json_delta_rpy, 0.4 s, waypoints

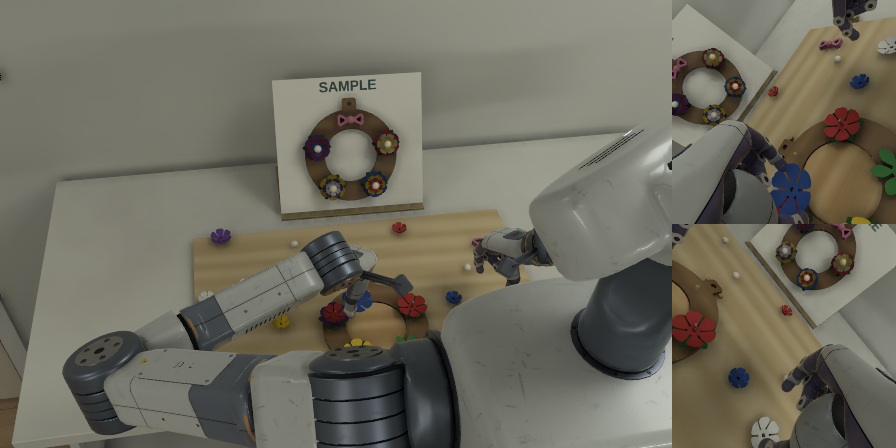R 468 -109 78, 0 0 -100, 93 36 0, 34, tips 15 13 124, 15 80 125, 6 44 74, -10 40 66, -21 39 60. L 455 137 89, 1 0 -100, -87 49 -1, 28, tips 15 -16 124, 15 -74 125, 7 -43 71, -10 -41 63, -22 -40 57. Base. Camera -257 317 1006, 69 -13 -71, -16 -99 3

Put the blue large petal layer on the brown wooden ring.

{"right": {"position": {"x": -0.3, "y": -20.6, "z": -7.9}, "rotation": {"roll": 0.1, "pitch": 0.0, "yaw": -1.9}, "grip": 0.35, "thumb": {"thumb_x": 0.1, "thumb_y": -0.8, "thumb_z": 0.0}, "index": {"index_x": 0.0, "index_y": 0.2, "index_z": 0.0}, "middle": {"middle_x": 0.0, "middle_y": 0.0, "middle_z": 0.1}, "ring": {"ring_x": 0.0, "ring_y": 0.1, "ring_z": 0.0}, "little": {"little_x": 0.3, "little_y": -0.1, "little_z": 0.0}}, "left": {"position": {"x": -57.8, "y": -68.2, "z": -8.9}, "grip": 0.26, "thumb": {"thumb_x": 0.0, "thumb_y": -2.2, "thumb_z": -0.2}, "index": {"index_x": 0.2, "index_y": 2.0, "index_z": -0.3}, "middle": {"middle_x": 0.0, "middle_y": 0.0, "middle_z": 0.4}, "ring": {"ring_x": 0.0, "ring_y": -0.1, "ring_z": 0.0}, "little": {"little_x": 0.2, "little_y": 0.5, "little_z": 0.4}}, "base": {"forward": 0.0, "left": -0.2, "turn_left": 0.0}}
